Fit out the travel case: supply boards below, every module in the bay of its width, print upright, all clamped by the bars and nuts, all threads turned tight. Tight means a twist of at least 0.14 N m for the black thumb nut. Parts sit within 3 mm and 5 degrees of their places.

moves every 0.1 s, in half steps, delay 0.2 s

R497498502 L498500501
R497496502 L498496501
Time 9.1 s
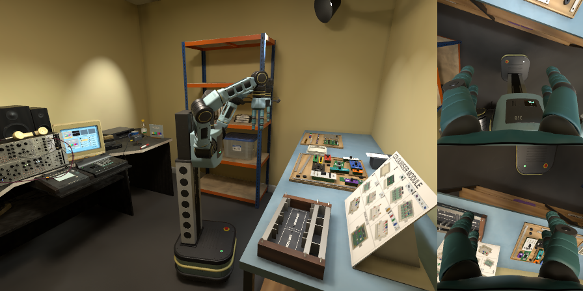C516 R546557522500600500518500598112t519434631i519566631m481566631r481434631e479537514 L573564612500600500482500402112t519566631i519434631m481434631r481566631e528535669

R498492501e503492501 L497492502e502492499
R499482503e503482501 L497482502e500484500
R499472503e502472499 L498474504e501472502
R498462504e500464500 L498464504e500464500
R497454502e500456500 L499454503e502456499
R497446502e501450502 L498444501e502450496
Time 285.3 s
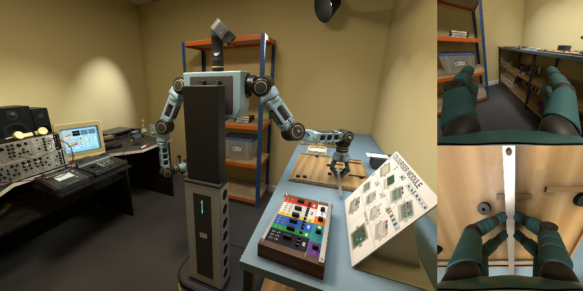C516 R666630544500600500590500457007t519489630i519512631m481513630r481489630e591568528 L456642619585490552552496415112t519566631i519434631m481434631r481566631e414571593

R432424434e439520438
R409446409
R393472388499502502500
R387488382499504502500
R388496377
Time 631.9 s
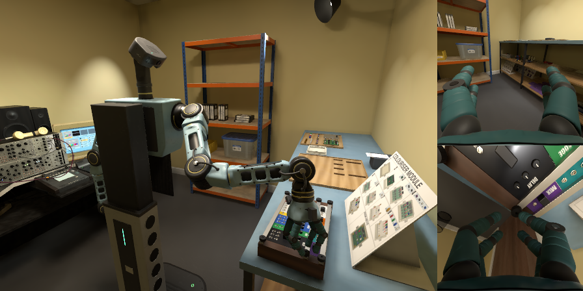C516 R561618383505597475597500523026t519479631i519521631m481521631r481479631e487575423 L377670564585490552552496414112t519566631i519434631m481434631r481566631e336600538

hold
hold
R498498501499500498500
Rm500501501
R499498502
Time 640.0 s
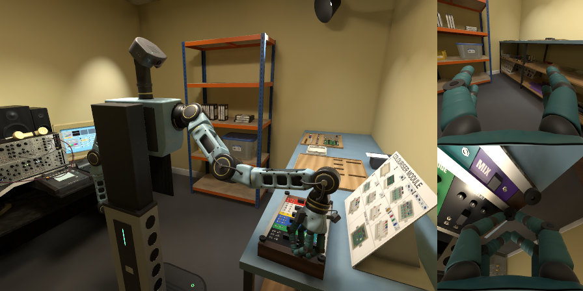C516 R557622386475597493527500404016t518484631i519516632m481507628r481494628e507576431 L377670564585490552552496414112t519566631i519434631m481434631r481566631e336600538

hold
Rt500499500
Rm500504501r500495501
Rm500506502r500493502
Rt501500500r500493502
Rt501499500m500505502r500494502
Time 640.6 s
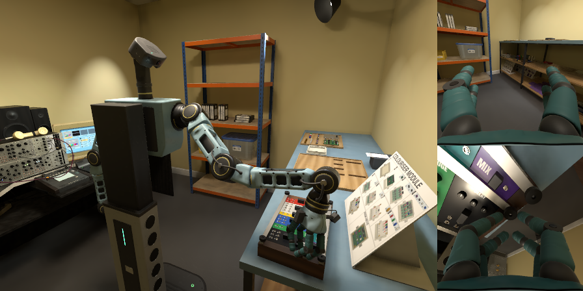C516 R557622386475597493528500404021t518482631i519520631m481514629r481487629e507576431 L377670564585490552552496414112t519566631i519434631m481434631r481566631e336600538

hold
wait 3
R500498500m500501500
R500500500
hold
hold
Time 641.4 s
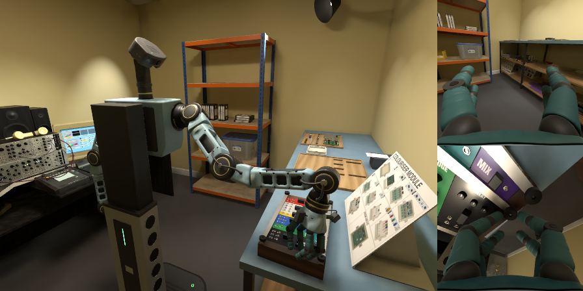C516 R557621386475597493528500404022t519481631i519520631m481519631r481482631e507576431 L377670564585490552552496414112t519566631i519434631m481434631r481566631e336600538

hold
R501496502500492500500t500499500r500499500
R502492499500478500500
R503488497500446500500
R506486492500412500500
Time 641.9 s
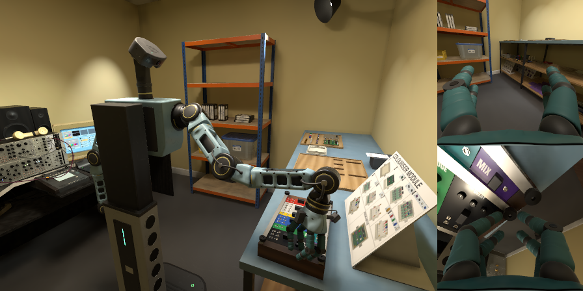C516 R557621385476597491535500406023t519480631i519520631m481519631r481481631e507576431 L377670564585490552552496414112t519566631i519434631m481434631r481566631e336600538

R508486492500388500500
R508486492500378500500
R511492493500376500500
R511500495500376500500
R514508498502376499500
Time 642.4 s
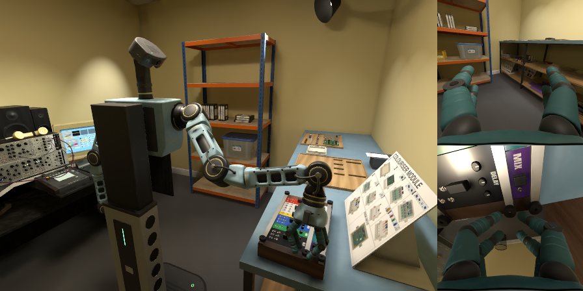C516 R559619383488597477589500453023t519480631i519520631m481519631r481481631e497578427 L377670564585490552552496414112t519566631i519434631m481434631r481566631e336600538

R513512501502384499500
R509510502500418500500
R505506503500456500500
hold
R501500502
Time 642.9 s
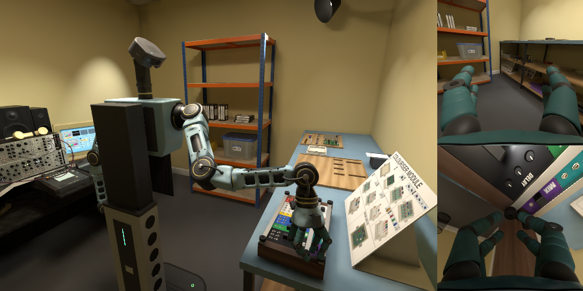C516 R562621383506597475597500523023t519480631i519520631m481519631r481481631e488577424 L377670564585490552552496414112t519566631i519434631m481434631r481566631e336600538

hold
hold
hold
Rt500504500i500494499m500496500r500504500
hold
Rt500504500m500496500
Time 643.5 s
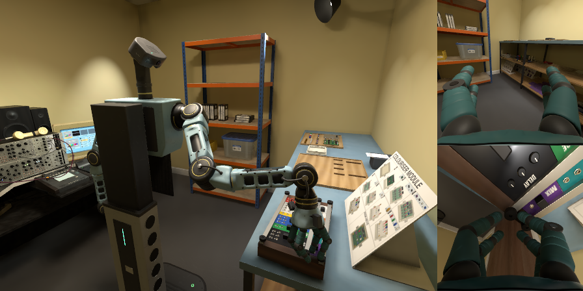C516 R562621383506597475597500525022t519481631i519519631m481519631r481481631e488577424 L377670564585490552552496414112t519566631i519434631m481434631r481566631e336600538

Rt500504500i500500499m500496500r500504500
Rt500499500i500501500m500496500r500504500
Rm500496500r500504500
Rt500507497i500487496m500490496r500510496
Rt500516493i500475489m500479489r500520489
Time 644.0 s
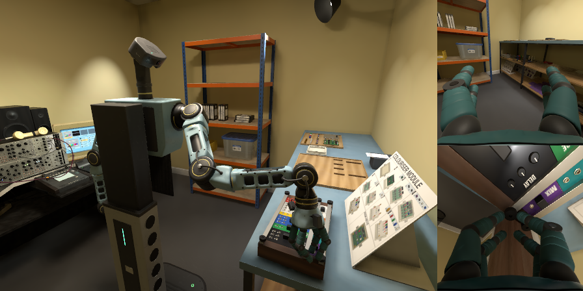C516 R562621383506597475597500525019t519483631i519518631m481512631r481487631e488577424 L377670564585490552552496414112t519566631i519434631m481434631r481566631e336600538

Rt500522490i500466482m500472483r500527483
Ri500468482m500478486r500522486
R499498502500502500500i500468482
R499502502500508500500
R497504503500518500500
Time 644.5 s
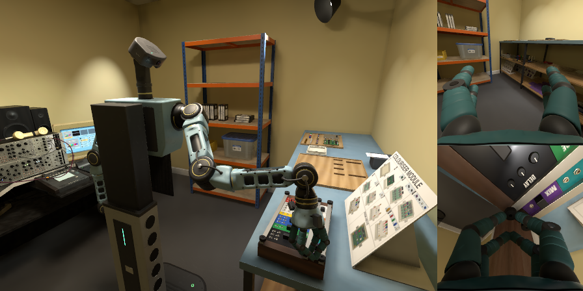C516 R562621383506597475597500525012t519487629i519516631m481505628r481495627e488577424 L377670564585490552552496414112t519566631i519434631m481434631r481566631e336600538

R496508501500530500500t500513494i500478487m500481488r500519489
R494508502500540500500i500476486m500480487r500520488
R494508500500546500500t501515493i500475485m500479486r500521487
R494510500498550501500
R494510500498552501500
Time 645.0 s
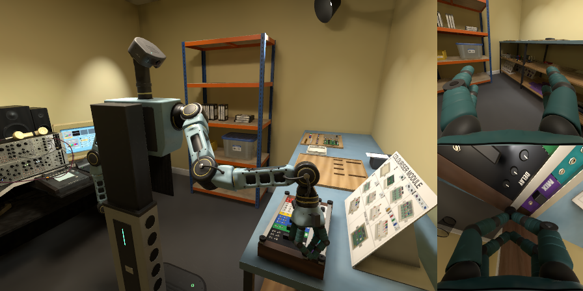C516 R561620383501597475600499501002t518491628i519510629m481505628r481495627e491578425 L377671564585490552552496414112t519566631i519434631m481434631r481566631e336600538

R492510502500552500500
R492510502500552500500
R494510502500552500500
R494510502499552502500
R493512504499552502500
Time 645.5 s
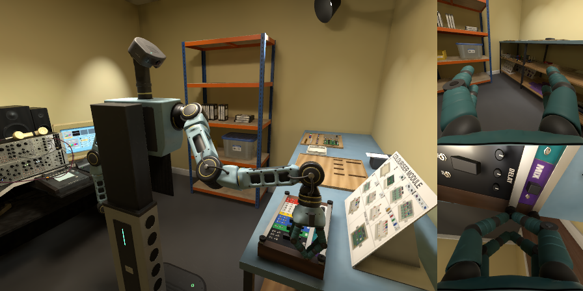C516 R560620383492597476593499465003t518491629i519510629m481505627r481495627e495578427 L377671564585490552552496414112t519566631i519434631m481434631r481566631e336600538

R493512504501550502500
R493512504500550500500
R493512504500552500500
R493512504499552502500
R493512504499552502500
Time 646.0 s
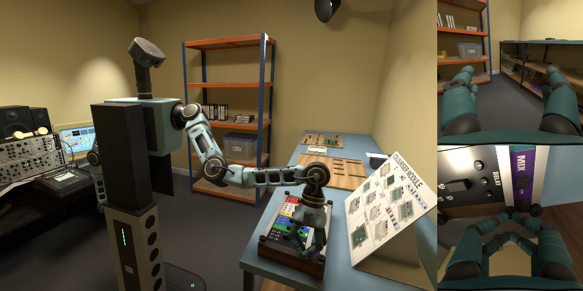C516 R559620384485597480577499437003t518491629i519510629m481505627r481495627e500578429 L377671564585490552552496414112t519566631i519434631m481434631r481566631e336600538

R493512504499552502500
R493512504501552502500
R495512504501552502500
R495512505501552502500
R495512505501548502500
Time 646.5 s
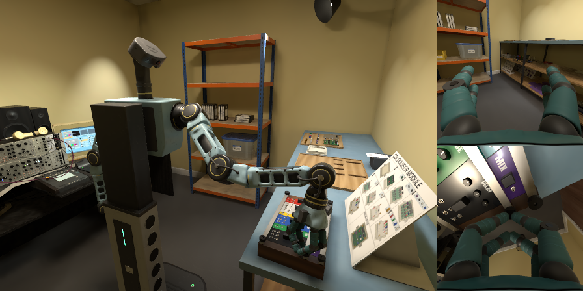C516 R558620385479597488549499413002t518491629i519510629m481505627r481495627e505577430 L377671564585490552552496414112t519566631i519434631m481434631r481566631e336600538

R497512505501534502500
hold
hold
R496512501
hold
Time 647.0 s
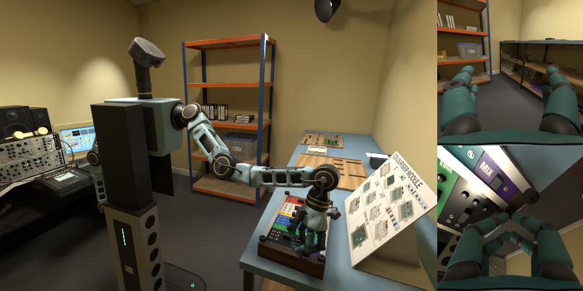C516 R558620386477597493529499404002t518491629i519509628m481505627r481495627e507576431 L377671564585490552552496414112t519566631i519434631m481434631r481566631e336600538

hold
R502500499500500500500
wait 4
R501500502
Rm500480486
Ri500475485
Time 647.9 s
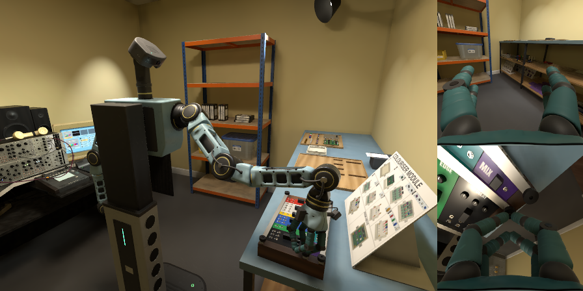C516 R558620386477597493529499404002t519491629i519509629m481505627r481495627e507576431 L377670564585490552552496414112t519566631i519434631m481434631r481566631e336600538

Rr500520487
Rt500515492i500476486m500482488r500518488
Rt500507496i500486493m500493495r500507495
Rt500496501i500502500m500509502r500491502
Rt500490502i500510502m500518504r500483504
Rt500489503i500512503r500484504
Rt500489503i500510503m500511503r500489503
Rt500496501i500504501m500504501r500496501
Rt500500499
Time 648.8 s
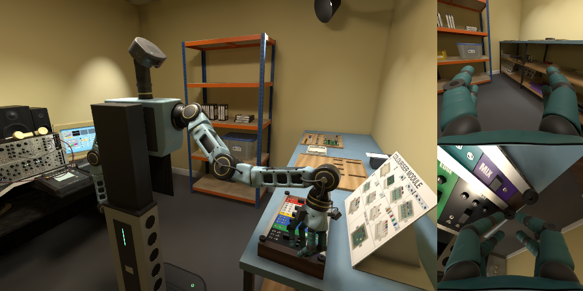C516 R558620386477597493529499404023t518479632i519519631m481521631r481479631e507576431 L377670564585490552552496414112t519566631i519434631m481434631r481566631e336600538

Rt500502499m500499500r500501500
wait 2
R494502500499494504500t500499500i500501500m500501500r500499500
R491506498500480506500m500501500r500499500
R495502495500446506500r500499500
R500494494501412504500m500499500r500501500
R506486492502390501500
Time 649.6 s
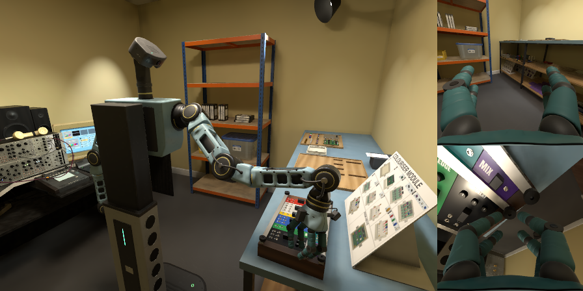C516 R557621385475596491535500406024t518480631i519520631m481521631r481479631e506576431 L377670564585490552552496414112t519566631i519434631m481434631r481566631e336600538

R508488492502380501500
R511500493502378499500
R512514497502376499500
R512520499502376499500
R513518501502384501500
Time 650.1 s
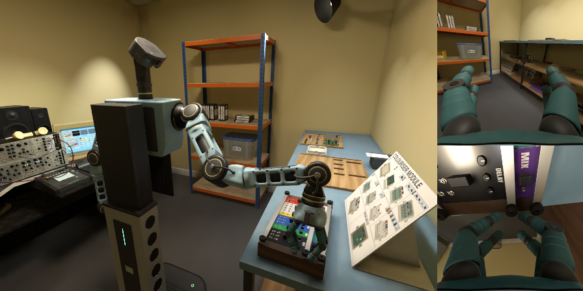C516 R559620383488596476592501461024t518480631i519520631m481520631r481480631e495578427 L377670564585490552552496414112t519566631i519434631m481434631r481566631e336600538

R509512502502418501500
R505508503502456499500
hold
Rm500502500
hold
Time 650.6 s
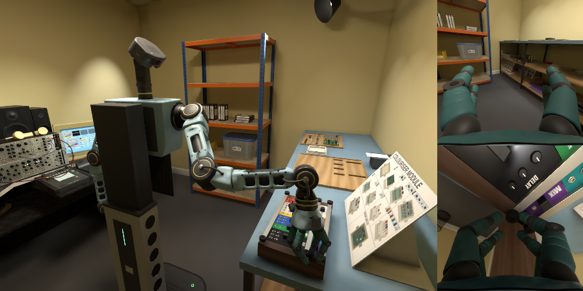C516 R562623383505597475597501524025t518480631i519521631m481518631r481480631e488578425 L377670564585490552552496414112t519566631i519434631m481434631r481566631e336600538

Rm500504501
hold
Rm500505501
Ri500498500m500506501
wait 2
Rm500507502
hold
Rm500508502
Ri500497500
Rm500508502
Rm500509502
Ri500496499
hold
Rm500510502
hold
Ri500496499
Rm500511502
hold
Ri500495499m500512502
hold
R503502503
R505502505m500513502
R508502506
hold
Rm500514502
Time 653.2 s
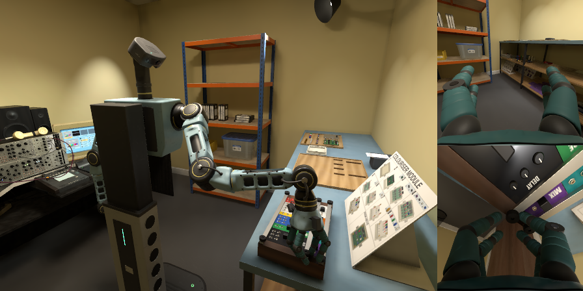C516 R562623383505597475597501524025t518480631i519521631m481518631r481480631e489578425 L377670564585490552552496414112t519566631i519434631m481434631r481566631e336600538

Rm500515502
R505500505m500516502
Ri500496499m500517503
hold
Rt500504500i500498499m500504502r500505500
Ri500499500m500499501
Rt500504500i500500501m500498501r500505500
Rt500504500i500501500m500497501r500505500
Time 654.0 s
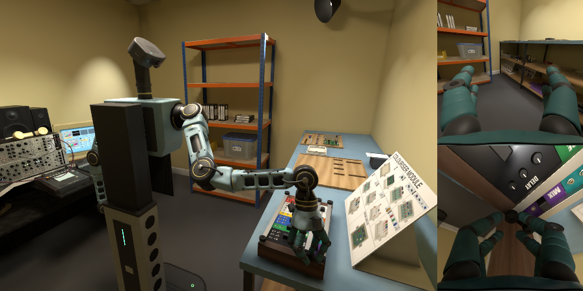C516 R562623383505597475597501524021t518482631i519519631m481516630r481483631e489578425 L377670564585490552552496414112t519566631i519434631m481434631r481566631e336600538

Rt500499500m500497501r500505500
Rm500497501r500505500
R501500502t500506498i500490497m500493497r500508497
Rt500517493i500475490m500479489r500521489
Rt500526487i500464480m500469478r500531478
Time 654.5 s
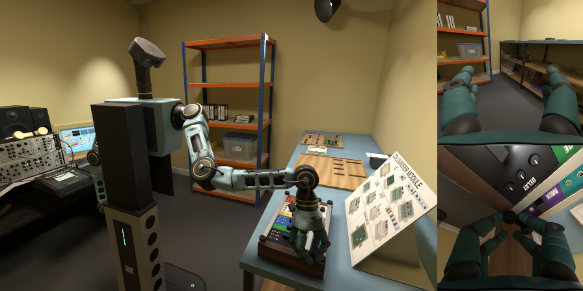C516 R563623383505597475597501524018t518483631i519518630m481509630r481491630e489578425 L377670564585490552552496414112t519566631i519434631m481434631r481566631e336600538

Rt500526486i500464479m500471479r500529479
R499498502500502500500t500526486
R499494502500508500500
R499490502499518498500
R497490503499526498500t500523488i500470483m500475483r500524483
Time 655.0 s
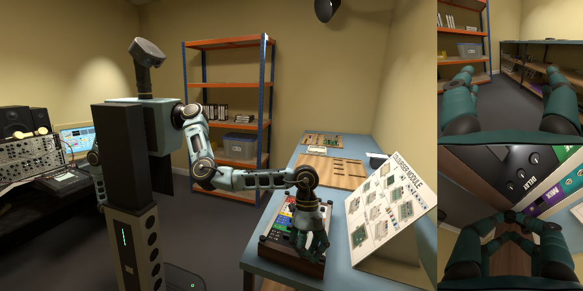C516 R562623383505597475597501523013t518486630i519515629m481505628r481495628e489578425 L377670564585490552552496414112t519566631i519434631m481434631r481566631e336600538

R497490503498534499500t500524487i500468481m500473481r500526481
R497492503500538500500t501525486i500466479m500472479r500528479
R495492504500538500500
R497492503500530500500m500472480r500528480
R499498502500496500500
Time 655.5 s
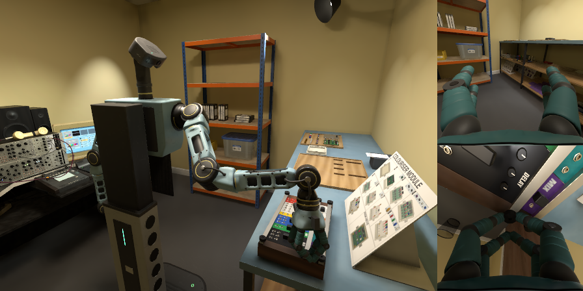C516 R561623383499597474600501499013t518485630i519515630m481505628r481495628e491579426 L377670564585490552552496414112t519566631i519434631m481434631r481566631e336600538

hold
R499498498500486500500
hold
hold
hold
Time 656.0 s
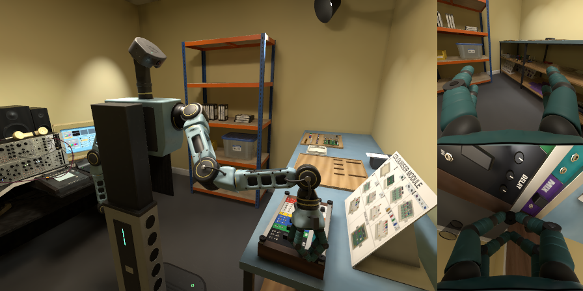C516 R561623383500597474600501503012t520487629i519515630m481505628r481495628e491579426 L377670564585490552552496414112t519566631i519434631m481434631r481566631e336600538

R498498501
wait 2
Rt499523488
R498498501
hold
Rm500473480r500527480
Rm500474480r500526480
Rt499522489i500467480m500475481r500525481
Rt500511495i500483492m500489492r500511492
Rt500499500i500501500m500504500r500496500
Rt500498500i500502500m500506500r500494500
Rt500498500i500502500m500506501r500494501
Rm500504501r500496501
Rm500501501r500499501
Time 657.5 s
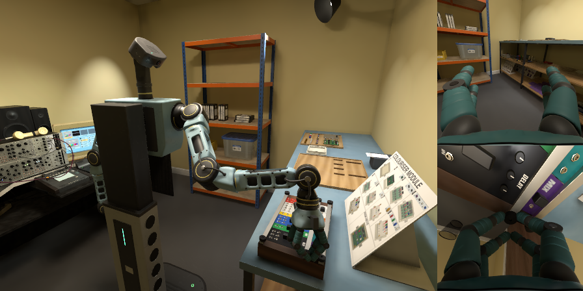C516 R561623383500597474600501503017t519484629i519518630m481509627r481491627e491579426 L377670564585490552552496414112t519566631i519434631m481434631r481566631e336600538

Rm500499500r500501500
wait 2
Ri500499499m500499500r500501500
Rm500499500r500501500
Rm500499500r500501500
Rt500499500
R499498498i500499500m500499500r500501500
R502496493499500498500
R500492494499504498500t500502500
R499490496499510498500
hold
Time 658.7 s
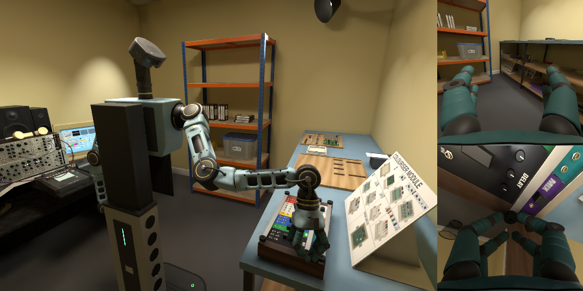C516 R561622383500597474600500503019t519483629i519518630m481509628r481491628e491578426 L377670564585490552552496414112t519566631i519434631m481434631r481566631e336600538

Rt500503499
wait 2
Rt500503499
Rt500504499
hold
Ri500499500
hold
Rt500504498
